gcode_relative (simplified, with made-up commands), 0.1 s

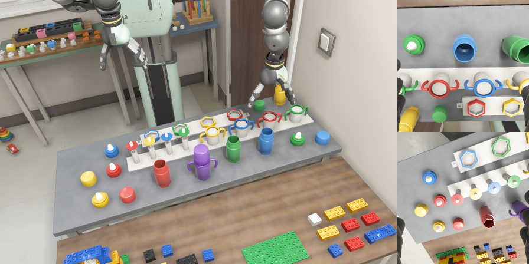R 411 -24 405, 0 0 -100, 0 100 0, 126, tips 0 -75 145, 23 74 147, 0 74 147, -23 74 147. L 492 478 254, 0 1 -100, 16 -99 -1, 126, tips 0 76 145, 23 -74 147, 0 -74 147, -23 -74 147. Base. Camera 1356 236 933, -73 -2 -68, 4 100 -7

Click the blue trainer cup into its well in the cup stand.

T2 M100 (thumb) 0.0 -1.0 0.0
T2 M100 (index) 0.0 2.0 0.0
T2 M100 (middle) 0.0 2.0 0.0
T2 M100 (ring) 0.0 2.0 0.0
